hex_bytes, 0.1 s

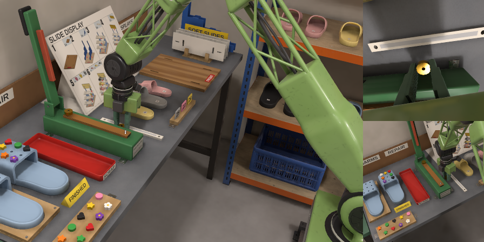R -123 810 1173, 0 100 0, 97 0 -25, 25. Camera 834, 5 54 84, 100 -10 0

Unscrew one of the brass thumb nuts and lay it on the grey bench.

8048008507FA7FB83EDAF
